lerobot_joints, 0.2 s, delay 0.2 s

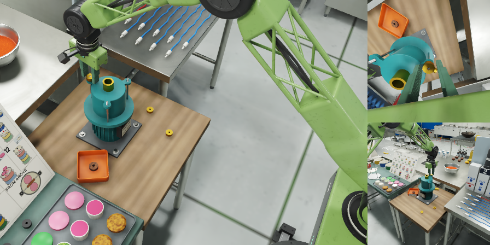R joints 0 49 82 0 49 99, 988 2 233, 0 0 -100, 99 -15 0, 34. Torso joints 681. Base. Camera 417 723 1190, 19 -59 -78, -88 -45 12
{"j1.pos": -0.1, "j2.pos": 48.8, "j3.pos": 82.1, "j4.pos": 0.0, "j5.pos": 49.1, "j6.pos": 98.7, "grip.pos": 33, "t1.pos": 681.3, "forward.pos": 0.0, "left.pos": 0.0, "turn_left.pos": 0.0}

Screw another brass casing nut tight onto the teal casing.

{"j1.pos": 0.1, "j2.pos": 47.2, "j3.pos": 81.6, "j4.pos": 0.0, "j5.pos": 51.3, "j6.pos": 95.5, "grip.pos": 36, "t1.pos": 681.4, "forward.pos": 0.0, "left.pos": -0.1, "turn_left.pos": 0.0}
